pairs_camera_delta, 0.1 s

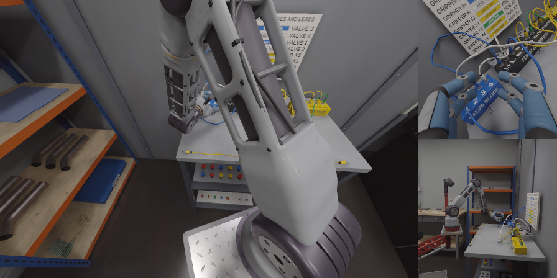R 17 -190 688, 45 -50 75, 68 73 8, 38, tips 19 -27 147, 18 27 147, -18 27 147, -18 -28 147. Camera 500, 0 -68 -74

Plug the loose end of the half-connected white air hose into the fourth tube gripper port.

position x=+30 y=+8 z=-17 rotation rx=+3.0 ry=-1.8 rz=+20.9 grip=+7 thumb thumb_x=+0 thumb_y=-3 thumb_z=+0 index index_x=+0 index_y=+4 index_z=+0 middle middle_x=+0 middle_y=+4 middle_z=+0 ring ring_x=+0 ring_y=-4 ring_z=+0
